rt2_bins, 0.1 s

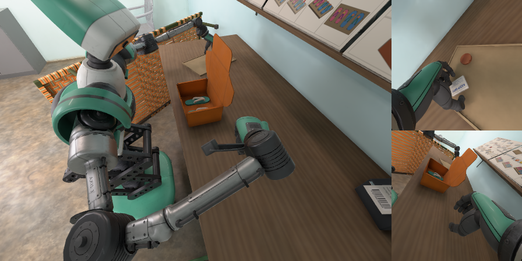R 489 -319 959, 7 25 -97, 27 93 26, 38, tips 15 20 124, 21 73 125, 3 74 125, -12 74 122, -28 76 109. L 646 526 814, -1 -1 -100, -96 27 0, 37, tips 15 -11 116, 15 -81 112, 6 -44 74, -10 -40 66, -22 -39 59. Base. Camera 317 -602 1369, 10 65 -75, 98 -20 -4

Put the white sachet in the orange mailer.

0 128 128 128 128 128 128 154 128 128 128 128 128 128 128 128 128 128 128 128 128 128 128 128 128 126 128 128 128 165 129 127 133 128 130 127 128 128 128 128 128 128 128 128 128 128 128 128
